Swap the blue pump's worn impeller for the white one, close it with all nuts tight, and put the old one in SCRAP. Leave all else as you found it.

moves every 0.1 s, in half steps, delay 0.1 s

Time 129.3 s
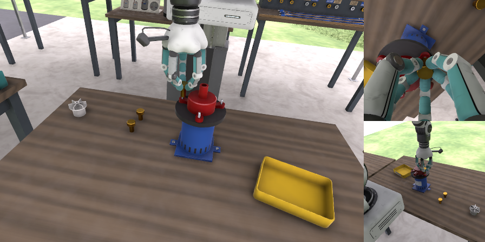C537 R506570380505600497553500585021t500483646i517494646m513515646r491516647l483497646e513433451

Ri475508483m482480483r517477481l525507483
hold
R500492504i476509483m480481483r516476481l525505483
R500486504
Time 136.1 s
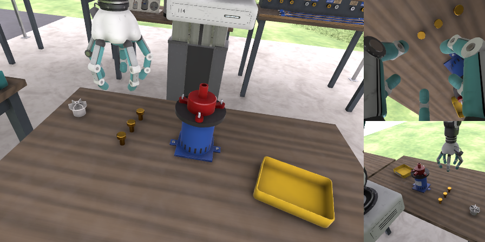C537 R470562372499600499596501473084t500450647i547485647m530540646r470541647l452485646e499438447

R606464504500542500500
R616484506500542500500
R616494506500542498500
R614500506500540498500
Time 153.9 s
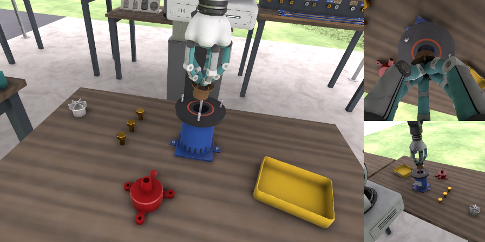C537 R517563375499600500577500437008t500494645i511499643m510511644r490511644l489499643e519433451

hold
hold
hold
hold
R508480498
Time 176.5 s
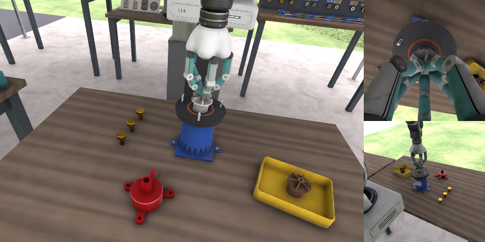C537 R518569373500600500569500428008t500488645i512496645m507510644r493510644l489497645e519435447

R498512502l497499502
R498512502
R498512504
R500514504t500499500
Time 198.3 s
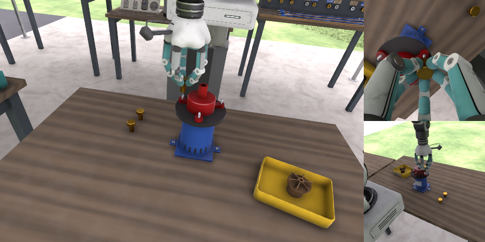C537 R506567380500600500547500588021t500483646i518495646m512515646r489515647l484495646e515432452

R500510502
R498508502
R498508502
R498510502
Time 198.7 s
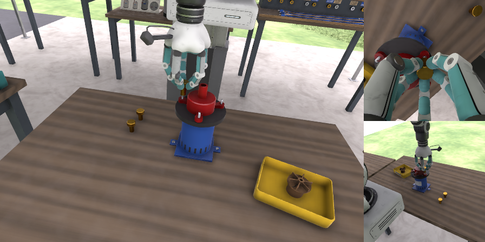C537 R506570380500600500547500588021t500483646i518495646m512515646r489515647l484495646e515433450

R498508502
R498506502
hold
R498502504r515483487
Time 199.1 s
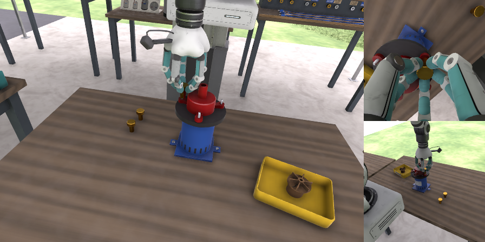C537 R506571380500600500547500588021t500482647i518494646m512515646r489515646l484494646e514434449

hold
hold
R498502504500522498500
R498502504498548496500
R498502504498576496500
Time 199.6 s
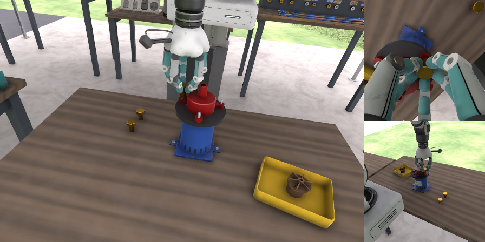C537 R506571380501600499562500579021t500482647i518494646m512515646r490515646l484495646e514434449

R498502504500600496500
R498502504502612494500
R498502506502614494500
R498502506502614492500
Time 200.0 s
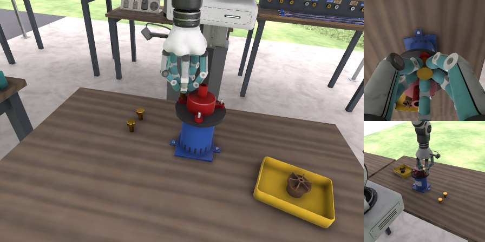C537 R506571380504600498597497522021t500482647i518494646m512515646r490515646l484495646e514434450

R498502506504612492500
R500502504506610494500
R500502504506608496500i478505486m484482486l522505487
R500502504506608496500
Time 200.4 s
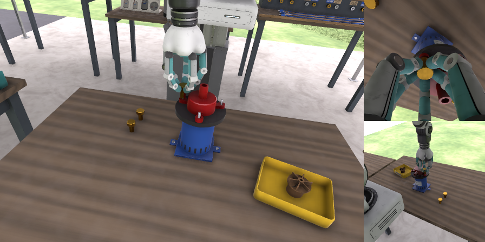C537 R506572380506600497582494443021t500483646i518494646m512515646r490516646l484495646e513434450

R500502504506608496500
R500502504506608496500
R500502502506608494500
R500502502506608494500
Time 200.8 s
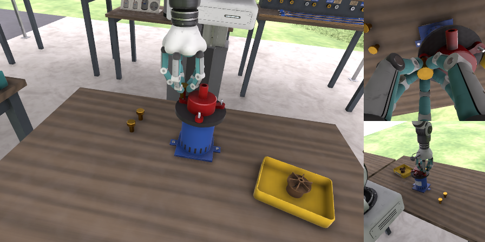C537 R506572380506600496505496400021t500483646i518494646m512515647r490515646l484495646e513434450

R500502502506606496500
R500502502506606496500
R500502502506608496500
R500502502506608494500t501516491i477507486r513483488
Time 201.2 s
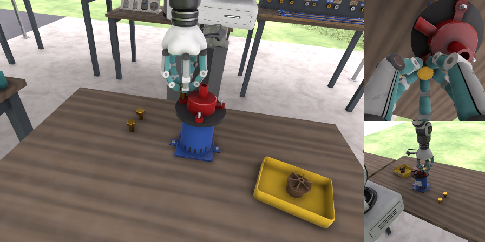C537 R506572380505600496432501427021t500482647i518493646m512515646r490515646l484495646e513433450

R498502502506608494500
R498502502506606496500
R498502502506604496500
R498502502506604494500
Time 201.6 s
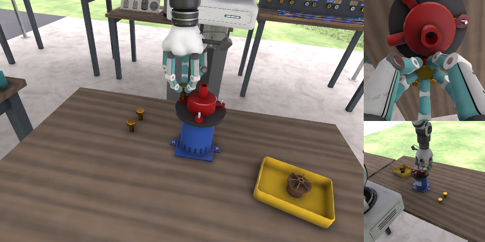C537 R506572380505600496400505497020t500482647i518493647m512514646r490515646l484494646e513433450

R498500502506604494500t501517490i477507485m483484486r512484488l521505487
R498500502506602496500
R498498502506602496500
R498496502506602496500t501518490i477508485m484485488r512485489
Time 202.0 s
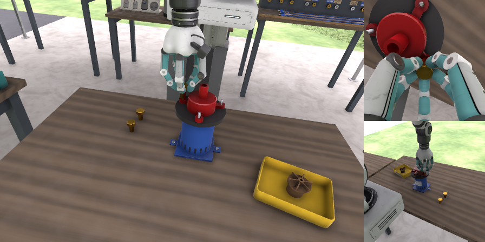C537 R506572380506600497426507567020t500482647i518493646m511514646r489514646l484494647e513433450

R498494502506602496500
R498494502506602496500
R498494504504576496500
R498494504500534498500
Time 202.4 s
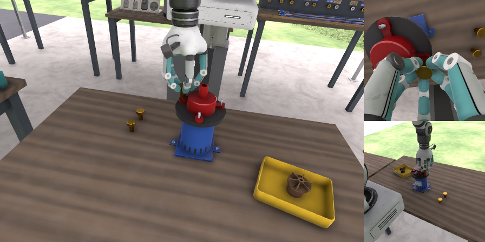C537 R506572380506600497487504599020t500482647i517494646m511515646r488514646l483493647e513433450

hold
Rt501518490i478506486m486484488r514485488l523506486
Rt501517490i479506487m487484489r514486489l522506487
R498492504t500508495i489503494m493492495r507493495l511503494
R498490504t500499500i500501500m499500500r500499500l500501500
R498484502500492498500i501500500m500501500r499500500l499500500
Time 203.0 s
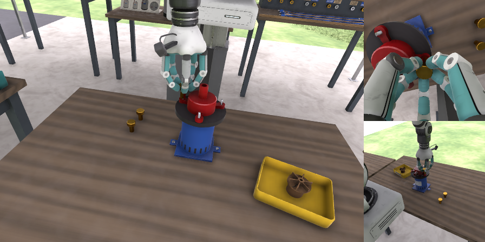C537 R506571380506600496490504599021t500481647i518494646m511515646r488515646l483493647e513433451

R498474502498480498500r500501500
R498478502496454500500t500500499i500500499m500500499r500501499l500500499
R498490502494422502500t500498500i502499500m501502500r499502500l497499500
R498498502492400502500t500495500i504498500m503504500r498504500l495499499
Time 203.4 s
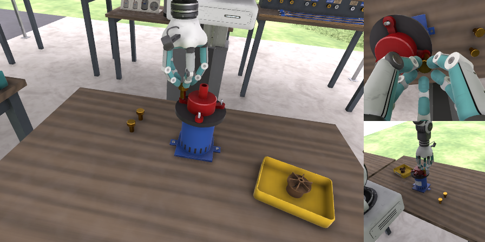C537 R506568380507600496457506590024t500480647i519494646m511516646r487516646l481493647e513432453

R498500502492394502500t500496500m503503501
R498500502492394504500i502499500
R498498502492396504500
R500498504492396504500
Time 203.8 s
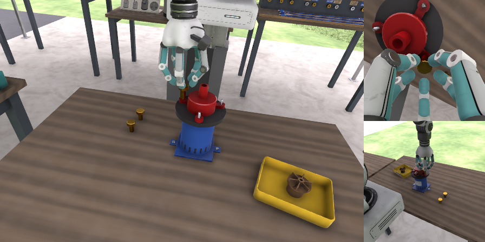C537 R506568380507600496406508532032t500476647i522492646m514519647r486519646l477492646e513432453

R500498502492394504500
R498498502492394504500
R498498502492394502500
R498498502492394502500
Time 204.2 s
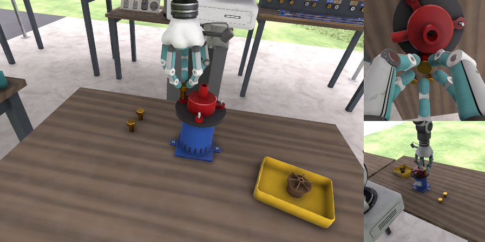C537 R506568380507600496407505463032t500476647i522492646m514519647r486519646l477492646e513432453

R498498502492394504500
R498498502492394504500
R498498502492394504500
R498498502492396504500
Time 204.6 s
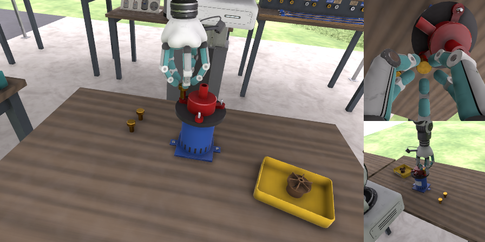C537 R506568380508600496462499408032t500476647i522492646m514519647r486519646l477492646e513432453

R498498504492396504500
R500498504492394504500
R500500502492394504500
R498500502492394504500
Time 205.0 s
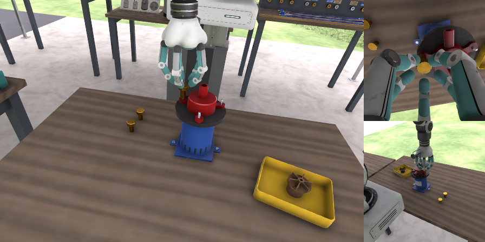C537 R506568380507600496548493413032t500476647i522492646m514519647r486519646l477492646e513432453

R498498502492394504500
R498498502492396504500
R498498502492396504500
R498498502492394504500
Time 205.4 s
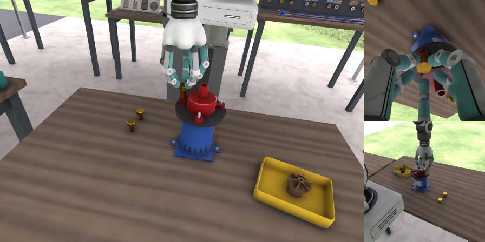C537 R506568380507600496593492464032t500476647i522492646m514519647r486519646l477492646e513432453

R500498502492394504500
R500498502492394504500
R498498502492394504500
R498498502492394502500
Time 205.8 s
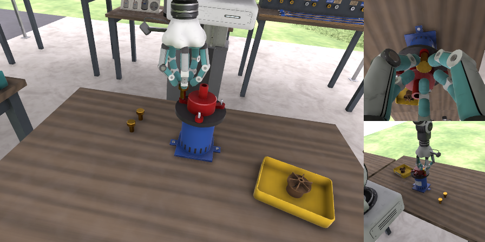C537 R506568380507600496591495542032t500476647i522492646m514519647r486519646l477492646e513432453

R498502502492408502500
R498512504494438502500
R498518504498468502500
R498514502500488500500
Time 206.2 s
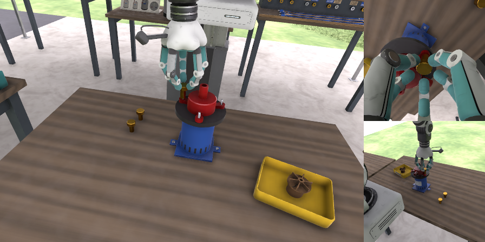C537 R506570380507600496551500586032t500476647i522492646m514519647r486519646l477492646e513433451

R500508502
R498502502498500500500
hold
R498498502500500500500
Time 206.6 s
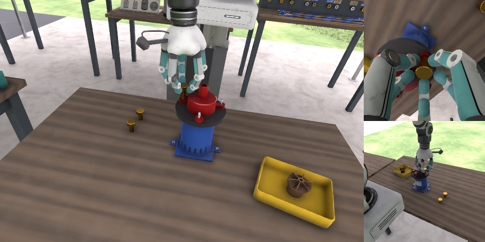C537 R506571380507600496550500587032t500476647i522492646m514519647r486519646l477492646e513433451

hold
hold
R500498502500502500500t500503500i498501500m498498500r502498500l502501500
Rt500506500i496502500m497496500r503497500l504502500
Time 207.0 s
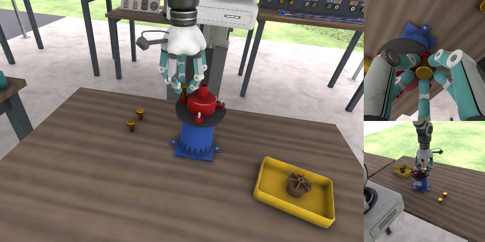C537 R506571380507600496550500586031t500476647i522492646m514519647r486519646l477492646e513433450

R498498502500504500500m497496500r503496500
R498498502500506500500t500506500i496502500m497496500r503496500l504502500
R498498504500512500500t500500499i496501500m499499499r503496500l504502500
R498498504502526498500t500502499i499500500m498498499r501499499l501500500
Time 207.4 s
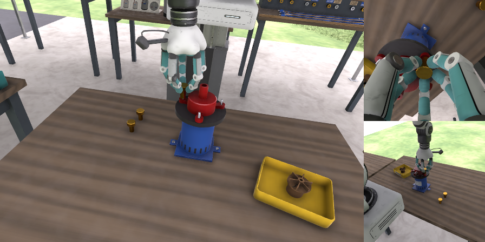C537 R506571380507600496554500584024t500480648i519494647m512516648r488516647l481494647e513433450

R498500504504556498500t500508496i492503496m494491495r505492495l509502496
R498500502506586496500t500513493i487506491m490487491r509487491l515504491
R498498502508600496500t500513493i485506491m490486491r509486491l517504490
R498498502508602496500t500514493i484507491m489485490r510485490l518504490
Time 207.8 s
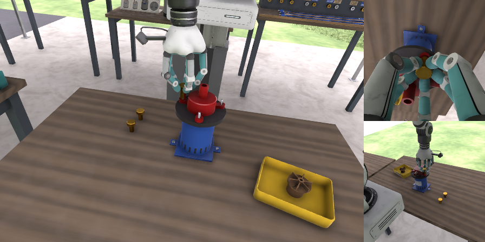C537 R506572380507600496587496549021t500481646i517494646m511515647r489516647l481495646e513433451

R500498502508602496500t500515492i483507489m487483488r511483488l520504488
R498498502508602496500i482507489m487483487r512482487
R498498502508602496500
R500498502508602496500m486482487l520503488
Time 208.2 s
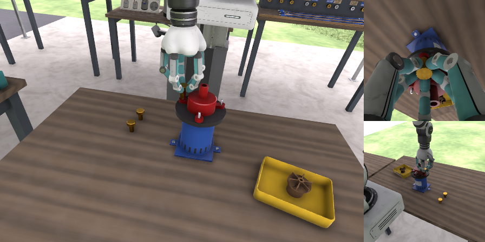C537 R506572380507600496596492475021t500482646i517494646m511515647r490516646l482496646e513433450

R498498502508602496500
R498498502508602496500
R498498504506602496500i482508488r510481487l519502489
R498498504506602494500
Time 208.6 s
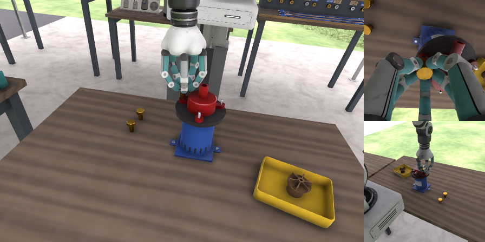C537 R506572380507600496551493414021t500482646i517494646m512515647r490516646l482496645e513434450

R498498502508602494500
R498498502508604494500
R498498502508604496500
R498496504508602496500i481509487r509482489l519502490
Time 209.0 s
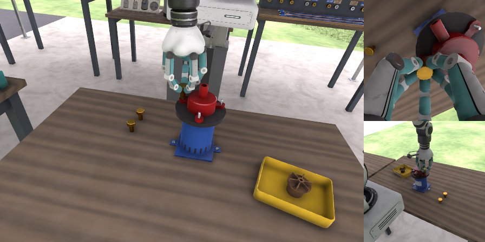C537 R506572380507600496467499406020t500482646i518494646m512515647r490515645l483495645e513434450

R498496504506602494500
R498498504506602494500
R498498504506602494500
R500498504508602494500
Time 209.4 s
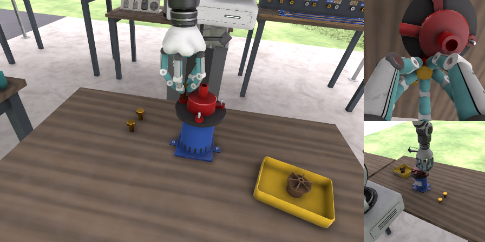C537 R506572380507600496416504446020t500481647i518494646m511514647r490515645l483495645e513433450

R500498504508602494500
R500498504508602496500
R500498504506602496500
R500498504506602494500
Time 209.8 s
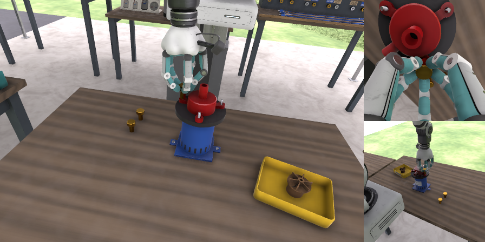C537 R506572380506600496405507530020t500481647i517494646m511514646r490514645l482494646e513433450

R500498504506604494500t500516491m486484487r509484490l519502489
R500498502508604494500
R500498502508602496500
R500498502506602496500
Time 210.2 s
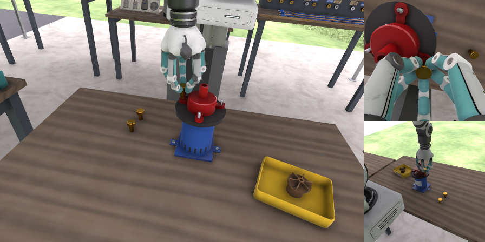C537 R506572380507600496453506588020t500481647i517494646m510514646r488514646l482493646e513434450

R500496502504582496500m488485489r511485490l520504488
R500496502502542498500
R500498502500512498500
hold
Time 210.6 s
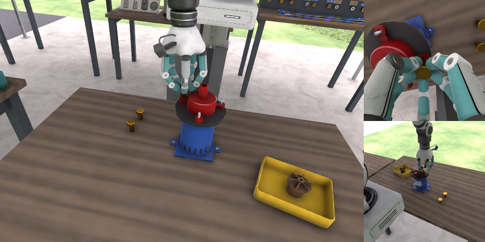C537 R506572380507600496490504599020t500481647i517495645m510514646r488514646l482493646e513434450

hold
R500494502t500509495i490504494m493491494r507491494l512503494
R500490502500498500500t500501500i499500500m499499500r501499500l501500500
R500480502498488500500t500499500i501500500m500501500r500501500l499500500
R500472502496472498500
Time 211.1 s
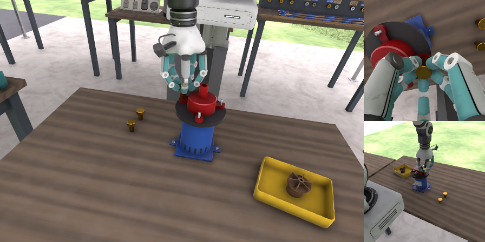C537 R506570380507600496486505599024t500480648i518494646m511516647r487515647l481493647e513433451

R500478504494442500500t500499499i500500499m500500499r500500499l499500499
R498494502492412502500t500497500i502499500m501501500r499502500l498499500
R498500500490398504500t500496499i504498500m503503500r498504500l496499500
R498500502490396504500t500497500i504498501
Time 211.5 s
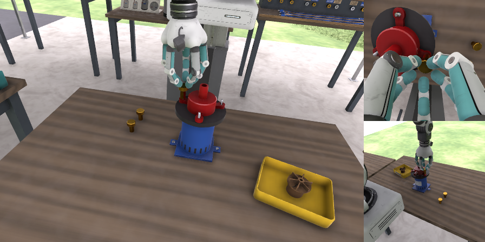C537 R506568380508600495434509575027t500477647i519494646m511517646r487516646l479492646e513432453

R498498504490394504500i503499501
R498498504492394504500m502502501r499502501
R498498502492396504500
R498498502490396504500
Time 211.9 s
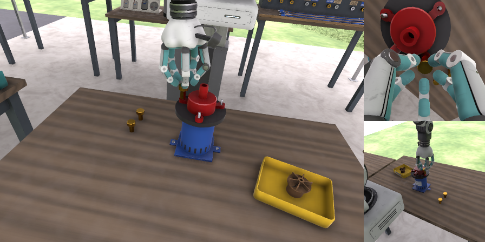C537 R506568380508600495401509514031t500476647i522493646m513519646r486519646l477492646e513432453

R498498502490396504500i501500500
R498498502490396504500
R498498502490394504500
R498498502492394504500
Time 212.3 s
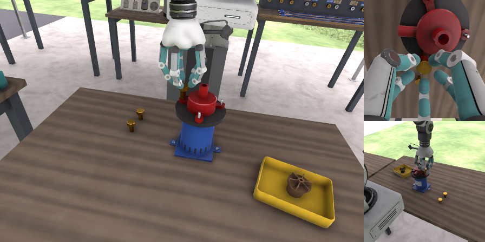C537 R506568380509599495420504440032t500476647i523493646m514519647r485520647l477492646e513432453

R500498502492396504500
R500500502490396504500
R498498502490396504500
R498498502490394506500
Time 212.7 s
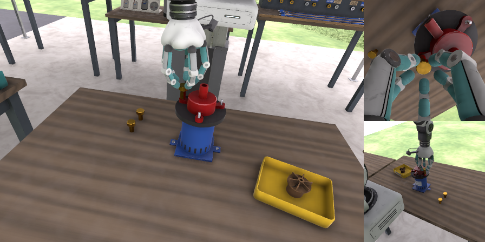C537 R506568380509599495497496400032t500476647i523493646m514519647r485520647l477492646e513432453

R498498502490394506500
R500498502490396504500
R498498502490396504500
R498498504490396504500
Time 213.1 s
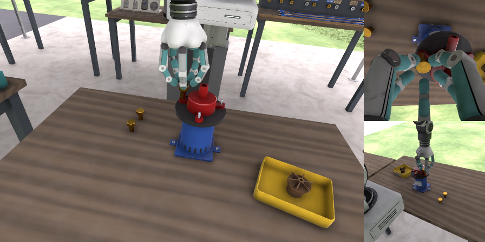C537 R506568380509600495561491422032t500476647i523493646m514519647r485520647l477492646e513432453

R498498504492396504500
R498498502492394506500
R498500502490394506500
R500498502490396504500
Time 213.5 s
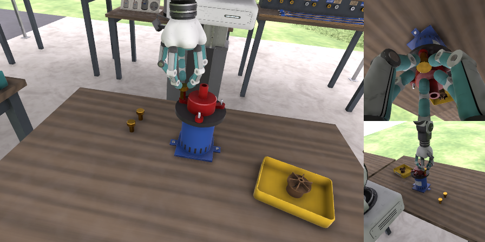C537 R506568380508600496600492500032t500476647i523493646m514519647r485520647l477492646e513432453

R500498502490396504500
R498498502490396504500
R498498502490396504500
R498506502492418504500
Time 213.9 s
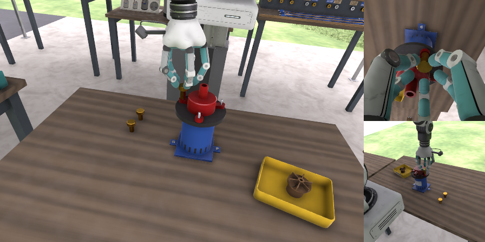C537 R506568380508600495577496563032t500476647i523493646m514519647r485520647l477492646e513432453

R498516502496450502500
R498518504498478500500
R498512502500494500500
hold
